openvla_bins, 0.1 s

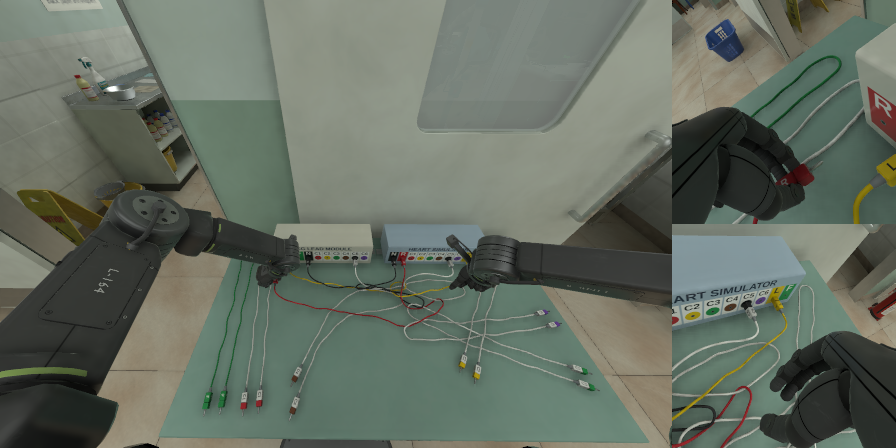R 312 155 579, -30 66 69, 84 -16 52, 19, tips 12 23 105, 20 55 105, 5 55 106, -8 34 55, -18 33 49. L -199 178 733, 14 57 81, 99 -7 -12, 8, tips 12 -28 104, 20 -49 105, 5 -49 105, -9 -36 47, -18 -35 42. Base. Camera 694, 0 -70 -71

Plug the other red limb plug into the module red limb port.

128 128 128 128 128 128 62 128 128 128 128 128 128 128 128 128 128 128 128 128 128 128 128 125 132 128 128 128 0 128 128 128 128 128 128 128 128 128 128 128 128 128 128 128 128 128 128
